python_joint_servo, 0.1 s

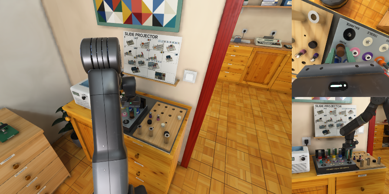R joints 15 43 81 0 56 -170, 554 -200 89, 0 0 -100, 42 91 0, 33. Torso joints 480. Base. Camera -87 -34 689, 75 -31 -58, -38 -92 0
arm.servo_j([0.262, 0.757, 1.414, -0.001, 0.971, -2.975])
arm.gripper.move(0.033)
torso.move(0.480)
base.move(0.000, 0.000, 0.000)

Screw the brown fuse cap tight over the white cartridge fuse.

arm.servo_j([0.262, 0.757, 1.414, -0.001, 0.971, -2.973])
arm.gripper.move(0.002)
